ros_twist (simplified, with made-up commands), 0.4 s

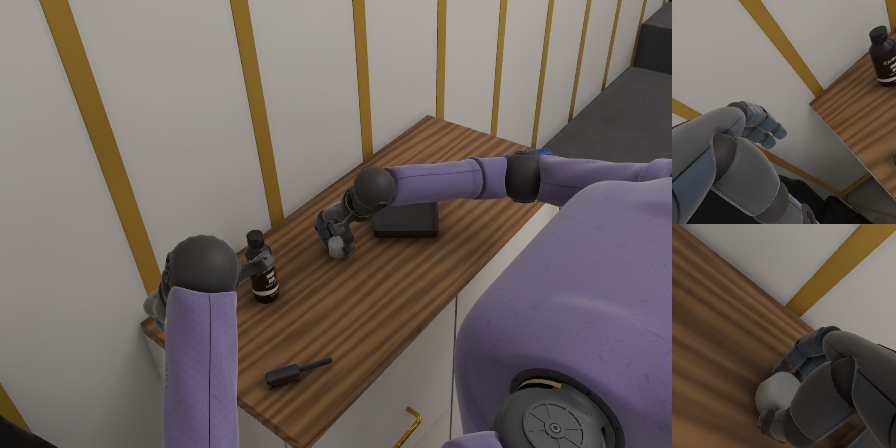R 639 -54 20, -1 0 -100, 98 -19 -1, 31, tips 17 16 105, 26 63 106, 7 63 106. L 503 361 225, 0 0 -100, -100 0 0, 83, tips 17 11 104, 26 -92 107, 7 -92 107. Camera -34 627 822, 55 -56 -62, -75 -65 -8

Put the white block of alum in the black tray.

right_twist: {linear: {x: 0.000, y: 0.000, z: 0.009}, angular: {x: 0.00, y: 0.00, z: 0.00}}
right_gripper: {position: 0.016}
right_thumb: {thumb_x: 0.001, thumb_y: 0.004, thumb_z: -0.001}
right_index: {index_x: 0.000, index_y: -0.004, index_z: -0.001}
right_middle: {middle_x: 0.000, middle_y: -0.006, middle_z: -0.001}
left_twist: {linear: {x: 0.000, y: 0.000, z: 0.000}, angular: {x: 0.00, y: 0.00, z: 0.00}}
left_gripper: {position: 0.083}
left_thumb: {thumb_x: 0.000, thumb_y: 0.000, thumb_z: 0.000}
left_index: {index_x: 0.000, index_y: 0.000, index_z: 0.000}
left_middle: {middle_x: 0.000, middle_y: 0.000, middle_z: 0.000}
